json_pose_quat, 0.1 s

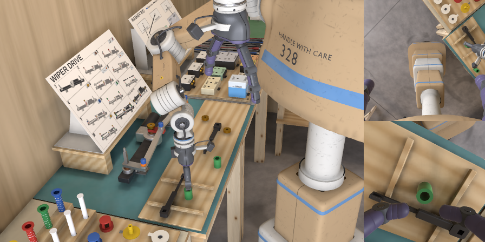R 310 -244 64, 0 0 -100, 48 88 0, 34, tips 0 -26 130, 0 25 130. L 346 21 526, 0 0 -100, 0 -100 0, 126, tips 0 75 146, 0 -74 147. Base. Camera 802 607 915, -42 -73 -54, -84 54 -7
{"right": {"position": [0.310, -0.244, 0.064], "rotation": [0.001, 0.246, 0.969, 0.000], "gripper": 0.034, "thumb": [0.000, -0.026, 0.130], "index": [0.000, 0.025, 0.130]}, "left": {"position": [0.346, 0.021, 0.526], "rotation": [0.001, -1.000, 0.000, 0.001], "gripper": 0.126, "thumb": [0.000, 0.075, 0.146], "index": [0.000, -0.074, 0.147]}, "base": [0.000, 0.000, 0.000]}

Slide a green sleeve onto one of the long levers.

{"right": {"position": [0.310, -0.244, 0.061]}, "left": {"position": [0.347, 0.021, 0.526]}}
